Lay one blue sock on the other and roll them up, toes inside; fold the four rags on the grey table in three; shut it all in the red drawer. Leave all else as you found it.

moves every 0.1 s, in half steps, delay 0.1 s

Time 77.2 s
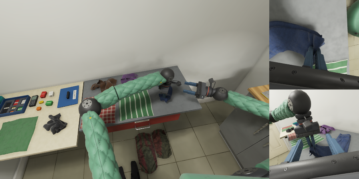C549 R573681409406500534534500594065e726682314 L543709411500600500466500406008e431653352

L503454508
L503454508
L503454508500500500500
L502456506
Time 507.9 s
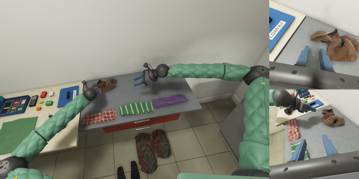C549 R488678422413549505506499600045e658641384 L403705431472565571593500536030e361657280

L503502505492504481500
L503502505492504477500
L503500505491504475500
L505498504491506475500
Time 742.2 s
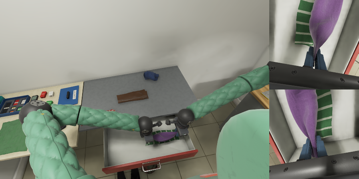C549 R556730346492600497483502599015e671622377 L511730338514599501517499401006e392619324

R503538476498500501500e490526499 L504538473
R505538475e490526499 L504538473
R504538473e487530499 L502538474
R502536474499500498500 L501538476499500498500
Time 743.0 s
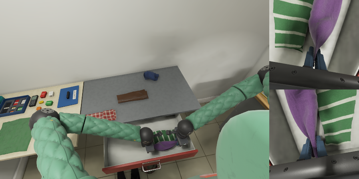C549 R557747337492600495483503599015e666633376 L512747330514599499516497401006e395631323

R501522497 L499524496
R499522496 L499522496
R499516496 L499516496e512506507
R499510498 L499512498e509502506
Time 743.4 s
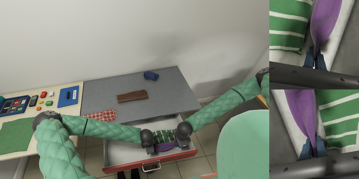C549 R558752337493600495483503599015e666637376 L513752330514599499516497401006e396636322

R499508498 L499508498
R499508498 L499508498
R499504498
L501500497
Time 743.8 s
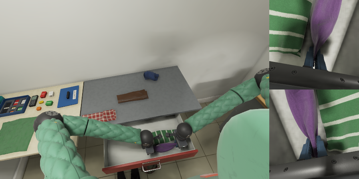C549 R557754337492600495483503599015e665638375 L512754330514599499516497401006e396636322

hold
hold
R501500497500500500490 L499498498500500500510
hold
R499498498500498500509 L499496498500500500508
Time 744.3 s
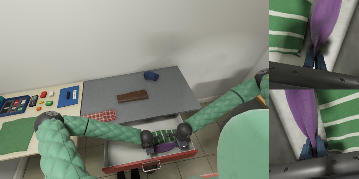C549 R558754337492600495483503599013e665638375 L513754330514599499516497401008e397637322

hold
R501498497500500500506 L501496497500500500505
hold
R499498498500500500507 L501498497500500500514
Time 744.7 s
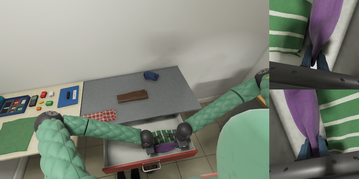C549 R558754337492600495483503598022e665638375 L513754330514599499516497401014e397637322

R499496498
R499496498500500500512 L499496498500500500512
hold
R501496497500500500513 L499496498500500500513
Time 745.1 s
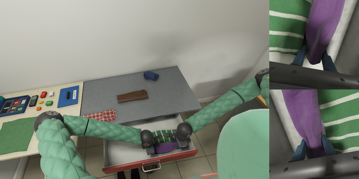C549 R558754337492600495483504598041e665638375 L513754330514599499516496401040e397637322

R501494497e494492506 L499496498
R499494498500500500512 L501494497500500500513
R499494498 L501494497
R499492498 L499494498
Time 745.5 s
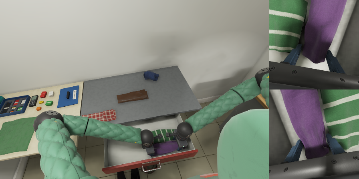C549 R558754337492600495483504598066e665637376 L513753330514599499516496401066e397636323

R499484498 L499484498
R501474497 L499474498
R501470497 L499470498
R499470498 L499470498
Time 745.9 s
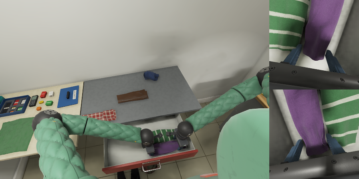C549 R558750337492600495483504598066e666636376 L513750330514599499516496401066e396635322

R499470498 L499472498
R499472498 L499472498e500478507
R499482498 L501482497
L501492497
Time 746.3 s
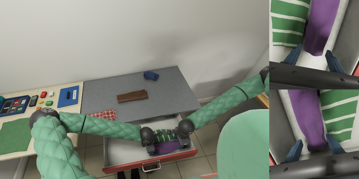C549 R558744337492600495483504598066e668633376 L513744330514599499516496401066e395631323

hold
hold
R501500497502500499489 L496500498501500502489
R503502498501500497478 L496502498499500503478
R503502498e490496507 L499504498499500503500
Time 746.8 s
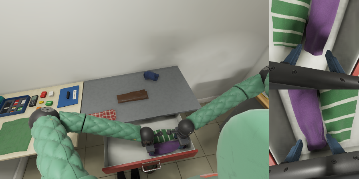C549 R558744337492600495483503598066e668633376 L513744330513599499516497401066e395630323

R503502501501500497473 L499504498499500503477
R504502499 L498502497499500503500
R503502498501500497489 L498502497501500504489
R503502498 L498504497501500504500
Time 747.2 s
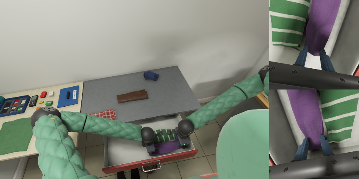C549 R559745337494600495483504598023e667632376 L512745330511599498517496401023e396630324

R504502499502500499500
R503502498502500499500 L496502498
R501502497 L497502499
R499502498 L499502498
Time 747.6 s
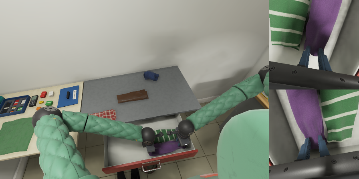C549 R560746337495600496483503598022e667633376 L512746329509600498517497401022e397631325

R499502498 L499502498
R499506498 L499506498
R499510498 L499510498
R499512498 L501514497
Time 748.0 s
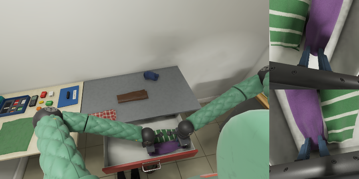C549 R560748338495600496483503598022e667634376 L512748330510600498517497401022e397632325

R499512498 L501514497
R499512498 L499512498
R499512498 L499512498
R501512497 L499512498
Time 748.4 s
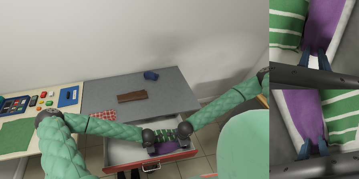C549 R560751338495600496483503598022e666635376 L512751330510600498517497401022e398634324

R501512497 L499512498
R499506498e487500506 L499506498
hold
hold
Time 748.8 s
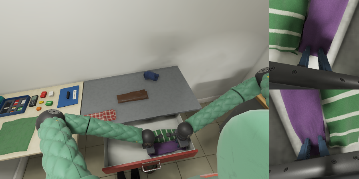C549 R560754338495600496483503598022e665637376 L512753330510600498517497401022e398636324

hold
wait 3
R498500497500500500514 L499500498500500500515
hold
hold
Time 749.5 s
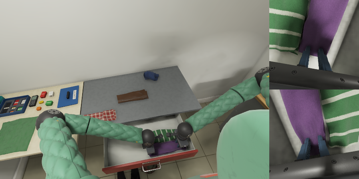C549 R560754338495600496483503598028e665637376 L512754330510600498517497401022e398636324

L499500496
R501500497
hold
hold
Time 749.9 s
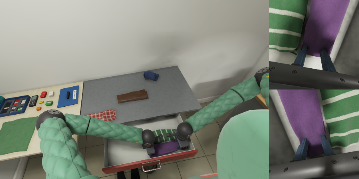C549 R560754337495600496483503598036e665637376 L512754329509600498517497401037e398637324

hold
R500492500500500500540 L500494500501502502540
R500488500500500500540 L500488500501502502540
R499486498500500500540 L501484497500500500540
R499484498 L501484497500500500488
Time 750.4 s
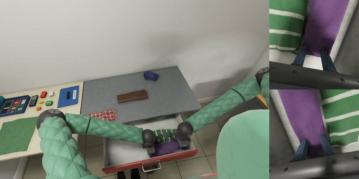C549 R560753338495600496483503598036e665636376 L512753330509600498516497401049e399636325

R499484498501500497490 L499486498
R499482498 L500484500500500500468
R494472502500500500500 L497472502
R490460507501500502500 L494460506502500499508
